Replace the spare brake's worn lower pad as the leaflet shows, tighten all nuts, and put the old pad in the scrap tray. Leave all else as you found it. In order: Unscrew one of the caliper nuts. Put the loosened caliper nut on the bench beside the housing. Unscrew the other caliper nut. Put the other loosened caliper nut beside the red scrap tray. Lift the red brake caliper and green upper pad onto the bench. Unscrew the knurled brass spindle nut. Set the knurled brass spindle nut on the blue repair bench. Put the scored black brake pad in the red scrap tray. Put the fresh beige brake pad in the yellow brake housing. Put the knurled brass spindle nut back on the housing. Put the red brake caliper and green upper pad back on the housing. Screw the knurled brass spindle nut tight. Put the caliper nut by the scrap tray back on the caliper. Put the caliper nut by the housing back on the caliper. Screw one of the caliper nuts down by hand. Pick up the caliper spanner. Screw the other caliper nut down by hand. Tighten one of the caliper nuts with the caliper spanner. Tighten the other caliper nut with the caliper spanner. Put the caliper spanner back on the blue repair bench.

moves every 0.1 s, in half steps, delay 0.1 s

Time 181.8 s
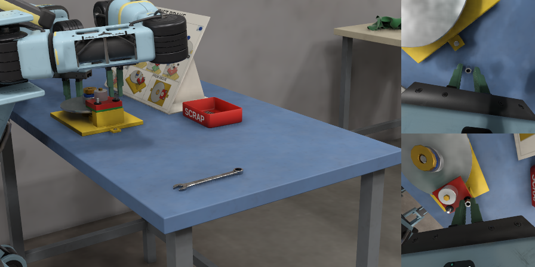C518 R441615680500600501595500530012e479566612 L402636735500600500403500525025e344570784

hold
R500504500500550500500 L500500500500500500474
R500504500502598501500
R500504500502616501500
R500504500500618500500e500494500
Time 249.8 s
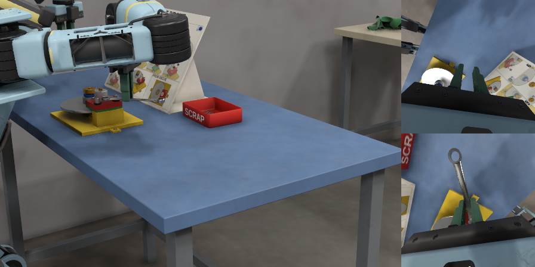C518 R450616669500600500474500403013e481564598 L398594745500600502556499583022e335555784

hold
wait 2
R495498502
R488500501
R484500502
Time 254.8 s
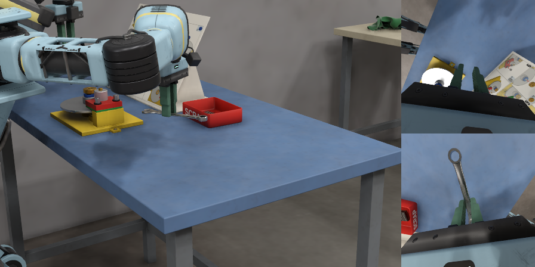C518 R483613619500600500460500408013e464567545 L398594745500600502556499583022e335555784

R552506407500440500500
R544506404500442500500
R539506401498442499500
R532506398498442499500
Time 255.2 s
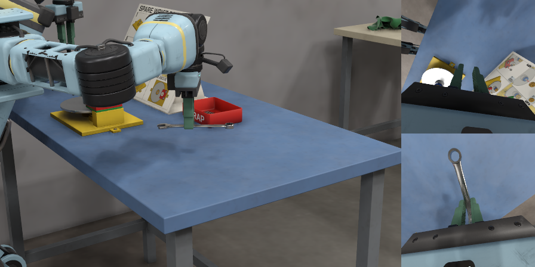C518 R492615601500600501497501400013e456569536 L398594745500600502556499583022e335555784

R525508398500442500500
R520514404500446500500
R512526422498452499500
R506536446498462499500
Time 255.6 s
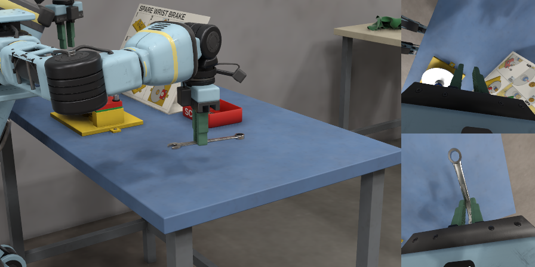C518 R498617580500600500537500407013e445569526 L398594745500600502556499583022e335555784

R501550472500478500500
R500560491500492500500
R500560500
R499552502
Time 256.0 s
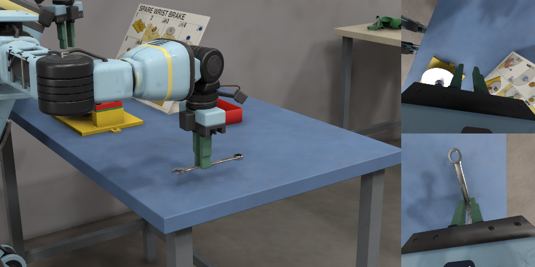C518 R498629575500600500550500413013e441570524 L398594745500600502556499583022e335555784

R499538502
R500524500
R500512500
hold
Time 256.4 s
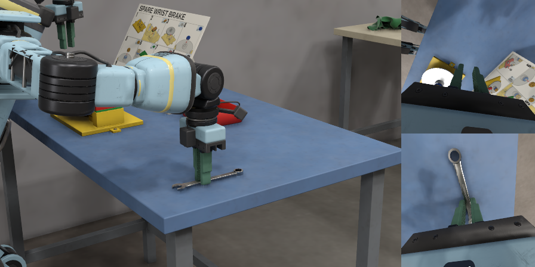C518 R498636575500600500550500413013e441570524 L398594745500600502556499583022e335555784

hold
R500502500500500500537
hold
hold
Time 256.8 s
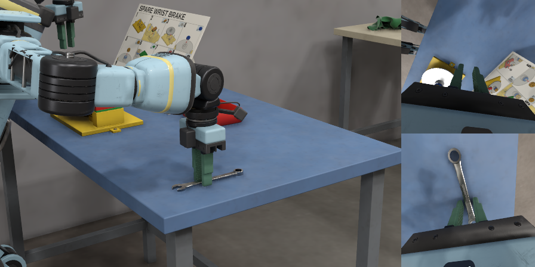C518 R498636575500600500550500413030e441570524 L398594745500600502556499583022e335555784

R499502502
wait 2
R499498502
R499490502e498506499
R500478500e497504497
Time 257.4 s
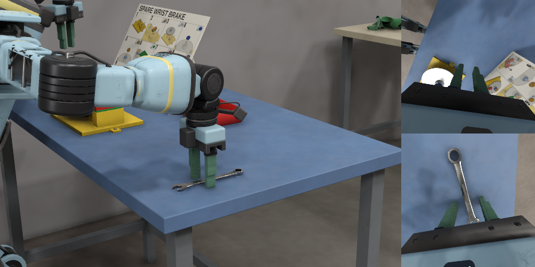C518 R498636575500600500550500413050e441570524 L398594745500600502556499583022e335555784

R500466500e497500497
R500446500e497496497
R498424499e499496497
R499408497e501496498
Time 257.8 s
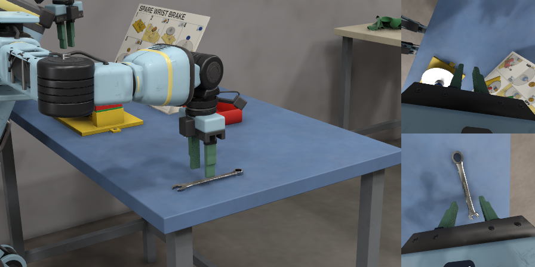C518 R498629575500600500550500413050e440570524 L398594745500600502556499583022e335555784

R495410496e502496501
R488426493e497498497
R477448488e488502493
R474472484
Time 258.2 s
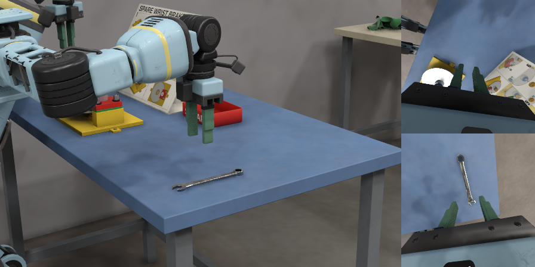C518 R496609574500600500550500413050e439570523 L398594745500600502556499583022e335555784

R478490486
R486498492
R495500498
R498500499
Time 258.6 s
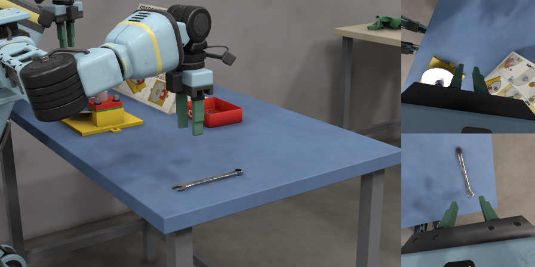C518 R492606571500600500550500413050e436570521 L398594745500600502556499583022e335555784

hold
hold
hold
hold
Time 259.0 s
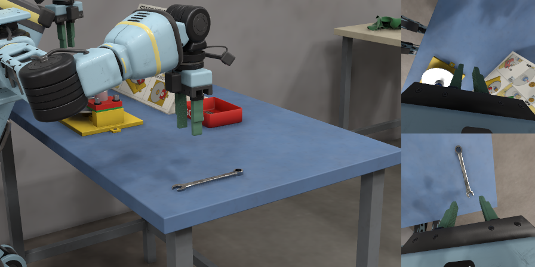C518 R492606571500600500550500413050e436570521 L398594745500600502556499583022e335555784

hold
hold
hold
hold
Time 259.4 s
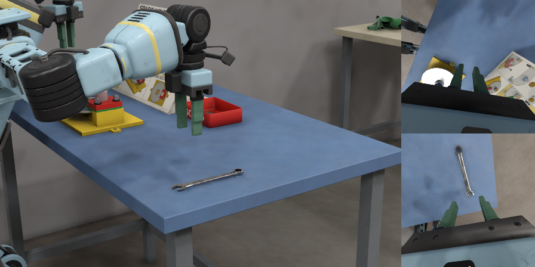C518 R492606571500600500550500413050e436570521 L398594745500600502556499583022e335555784

done
